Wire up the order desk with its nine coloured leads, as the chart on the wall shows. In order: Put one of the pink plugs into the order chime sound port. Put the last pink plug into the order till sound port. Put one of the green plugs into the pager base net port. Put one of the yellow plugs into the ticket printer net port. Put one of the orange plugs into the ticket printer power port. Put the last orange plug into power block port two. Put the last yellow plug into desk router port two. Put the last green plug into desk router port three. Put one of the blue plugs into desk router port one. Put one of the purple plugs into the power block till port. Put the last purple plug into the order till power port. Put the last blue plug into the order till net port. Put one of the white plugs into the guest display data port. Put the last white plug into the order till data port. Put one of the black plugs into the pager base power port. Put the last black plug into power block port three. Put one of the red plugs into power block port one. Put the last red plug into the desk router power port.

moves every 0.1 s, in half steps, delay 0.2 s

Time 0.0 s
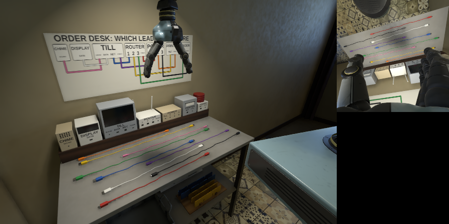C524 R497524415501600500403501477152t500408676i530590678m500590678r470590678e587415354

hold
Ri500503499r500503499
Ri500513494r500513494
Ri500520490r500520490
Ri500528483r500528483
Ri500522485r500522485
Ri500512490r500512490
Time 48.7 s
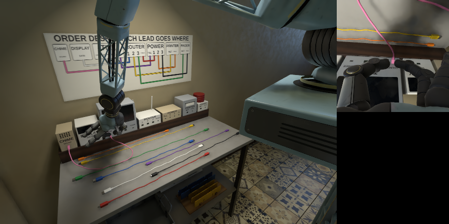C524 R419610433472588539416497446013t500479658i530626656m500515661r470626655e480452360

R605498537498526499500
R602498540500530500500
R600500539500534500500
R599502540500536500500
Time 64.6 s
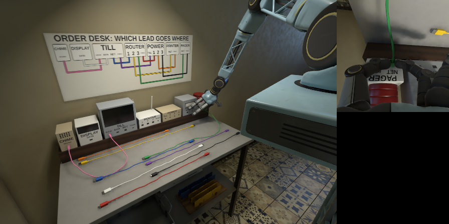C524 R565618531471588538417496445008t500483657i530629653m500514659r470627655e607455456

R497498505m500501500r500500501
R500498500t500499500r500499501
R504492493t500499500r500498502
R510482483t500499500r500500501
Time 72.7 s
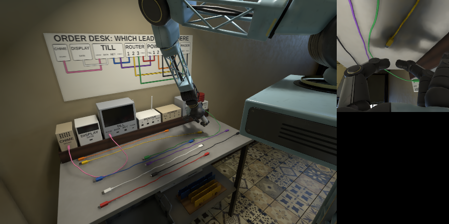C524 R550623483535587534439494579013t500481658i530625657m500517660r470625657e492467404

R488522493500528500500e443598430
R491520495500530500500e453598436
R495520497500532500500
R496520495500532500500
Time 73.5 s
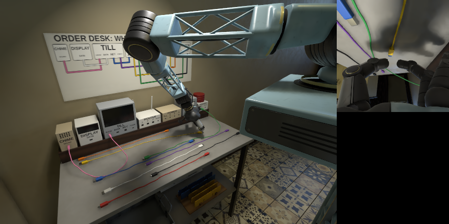C524 R548630480545587519472494596018t500478658i530625657m500520660r470625657e479496386

R500534500e502532501
R500526500
R501518498
R500512500500500500500
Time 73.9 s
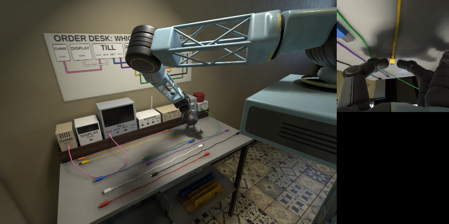C524 R547637480547587514481494598018t500478658i530625657m500520660r470625657e479505386

hold
Ri500501499
hold
hold
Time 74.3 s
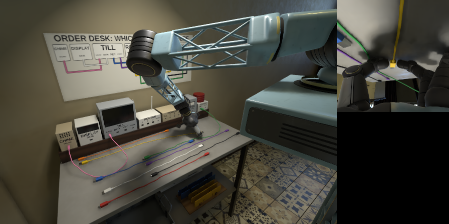C524 R547640480547587514481494598018t500478658i530625657m500520660r470625657e479507386

R499500502t500504500i500499501m500497500
R497498501m500495500
Rt500504500
Rt500504500m500495500
Rt500501499m500496498
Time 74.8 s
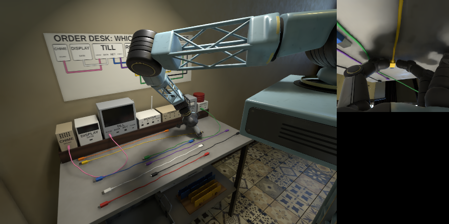C524 R547639480547587514481494598012t500481657i530625656m500517660r470625657e479507386

Rt500507495i500496503m500486491r500496503
Rt500513491i500493506m500477484r500493506
Rt500515491i500492507m500476484r500493506
Rm500476486r500492506
Rt500516491i500492506m500475485r500492506
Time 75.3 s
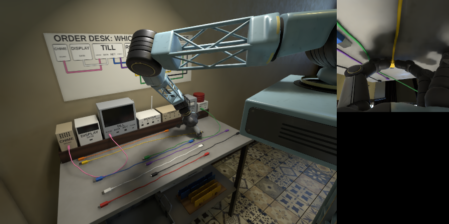C524 R547639480547587515481494598008t500483657i530623658m500514659r470621660e479507386

Rt500517490i500490508m500474484r500492506
Rt500518489m500473482r500492505
Ri500492506r500492505
Ri500492506r500492505
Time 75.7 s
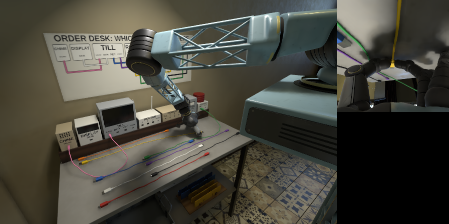C524 R547639480546587515481493598008t500483657i530621661m500514660r470612667e479507386

Ri500506495r500508494
Ri500508493r500516489
Ri500509491
Ri500507493r500514489
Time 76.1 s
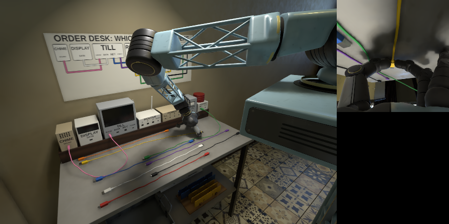C524 R547639480546587515481493598008t500483658i530621661m500514660r470605671e479506386

Ri500501499
Ri500497503
Ri500496504
hold
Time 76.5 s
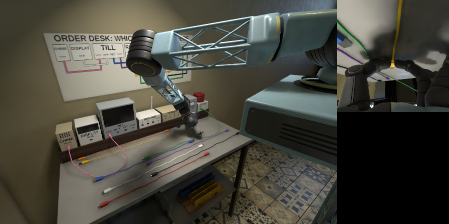C524 R547639480547587514481494598008t500483658i530630652m500514660r470624658e479507386

hold
hold
R507478504
R518452508
R541436517500496500500e508442526
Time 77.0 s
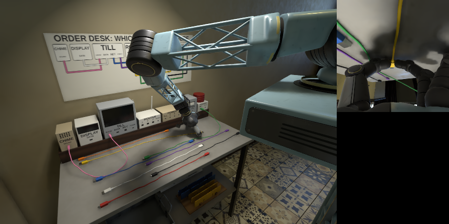C524 R547639480547587514481494598008t500483658i530626656m500514660r470625657e479507386

R564434525500494500500e517438539
R581440532500494500500e527440554
R589450537500494500500e538446570
R595464539498494499500e546452577
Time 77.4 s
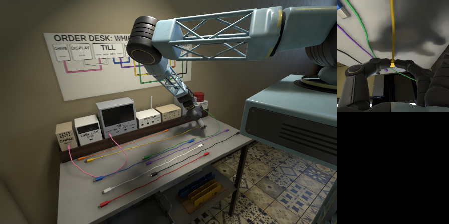C524 R555628483546587516479494598008t500483658i530626656m500514660r470625657e481496391

R597466539500492500500e552448578
R599472536500492500500
R601474537501492498500
R599478541501492498500
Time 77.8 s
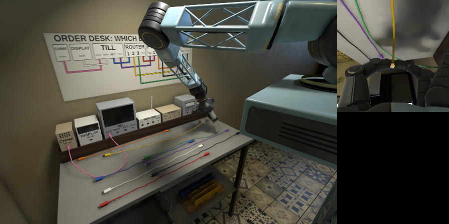C524 R574619491545588518474494596007t500483658i530626656m500514660r470625656e490484407

R598482542500492500500e586452584
R598482542500492500500e592454580
R596484541500494500500e599460577
R589486537502494501500e592464564
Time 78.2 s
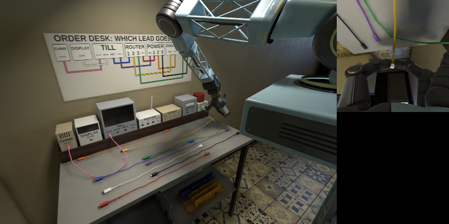C524 R595614499544587520468495594007t500483658i530626656m500514660r470625656e506474425

R576490532502496501500e581470551
R558492524e561480538
R535494515500498500500e540486523
R497496501e501492498
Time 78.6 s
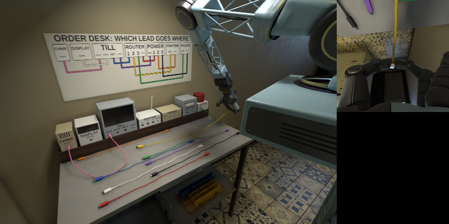C524 R614612507543588522464494593007t500483658i530626656m500514660r470625656e525467439

R460496486500498500500e471494479
R435496477500488500500e478466474
R430498474498476499500e511440485
R440498475496468500500e540428498
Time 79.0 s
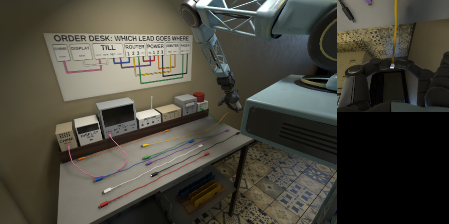C524 R615611508543588522462495592007t500483658i530626656m500514660r470625656e527465440

R446498481491466499500e557430505
R452498484489466499500e557444505
R449498485487460499500e554448506
R456494489486462501500e543456501
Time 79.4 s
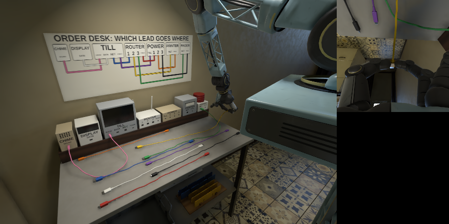C524 R602610503538588528446497584007t500483658i530626656m500514660r470625656e532453438

R461494487486466501500e534466501
R462494490487466502500e532468500
R465496489486466504500
R464498491486464504500
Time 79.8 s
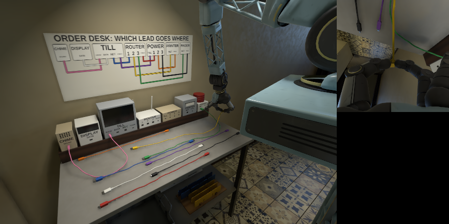C524 R592610501531591529424505565007t500483658i530626656m500514660r470625656e541443439

R466500492488464505500
R467504490492466507500
R467506490495466509500
R467506490498464508500
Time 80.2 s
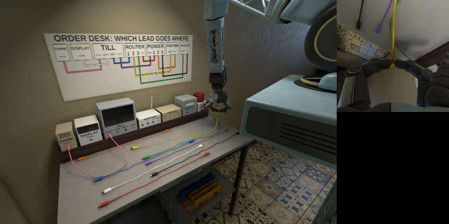C524 R584609499522594528410508543007t500483658i530626656m500514660r470625656e549438439

R466504492500464507500
R466502492504466509500e612490522
R466502492506466510500
R467502493508466509500
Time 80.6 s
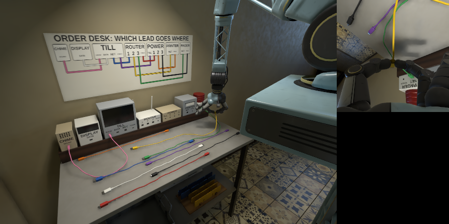C524 R577610497510595530402505518007t500483658i530626656m500514660r470625656e565434443

R465504494510464510500
R462504494511464509500
R464504495511466509500
R459508495512466507500
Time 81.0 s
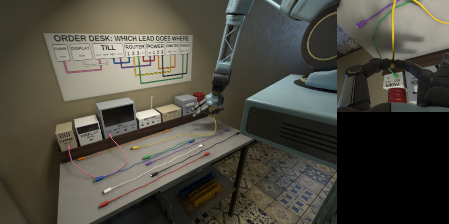C524 R569611495496593536400499492007t500483658i530626656m500514660r470625656e584434447

R455508495510464506500
R450510499509464505500e547530515
R447514504507466504500e535532515
R444520514503472502500e511536518
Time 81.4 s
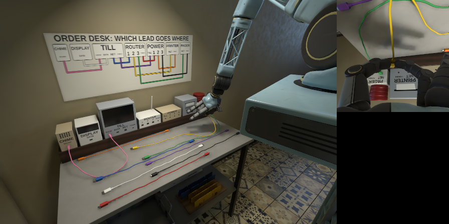C524 R560612495483590540406497466007t500483658i530626656m500514660r470625656e595438449

R442524520501480503500e490536517
R452524523501488503500
R468522523
R486512517
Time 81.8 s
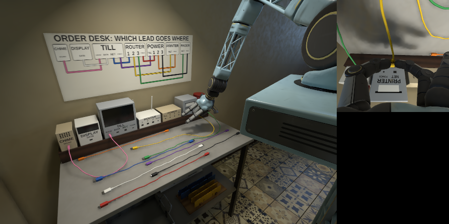C524 R548616497473588538415497448007t500483658i530626656m500514660r470625656e597445453

hold
hold
hold
R493498508
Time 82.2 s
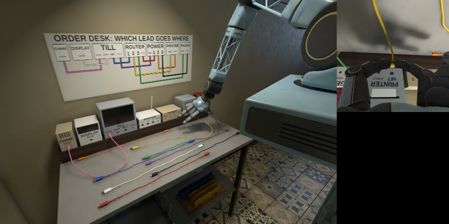C524 R543619501472588538416496446007t500483658i530626656m500514660r470625656e594449454

R487494515
R481492521
R481492526
R483496525
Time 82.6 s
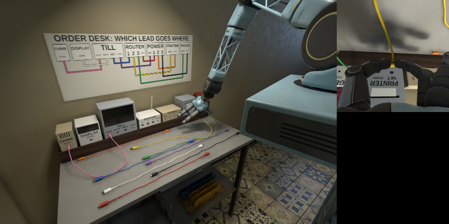C524 R542618502472588538416496446007t500483658i530626656m500514660r470625656e593448454

R487498518501500498500
R490498513
R494498510
R498500508
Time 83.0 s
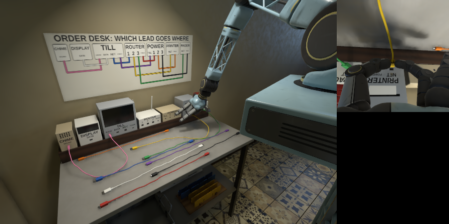C524 R539617507472588538416497446007t500483658i530626656m500514660r470625656e589448454

R498500508
R495500509
R496500507
R498500503
